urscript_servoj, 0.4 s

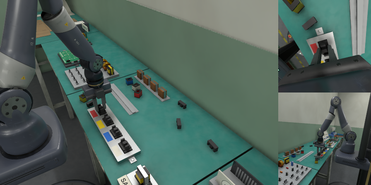R joints -18 36 118 0 26 -72, 354 95 38, 0 0 -100, 100 0 0, 24. Torso joints 508. Base. Camera 170 -627 618, 38 72 -58, 87 -49 -5
servoj([-0.3112, 0.6199, 2.0652, 0.0011, 0.4561, -1.2625])
rq_move(200)
set_torso([0.508])
set_base([0.000, 0.000, 0.0000])

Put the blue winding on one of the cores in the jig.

servoj([-0.3121, 0.5773, 2.0626, 0.0024, 0.5013, -1.2625])
set_base([0.000, 0.000, -0.0001])
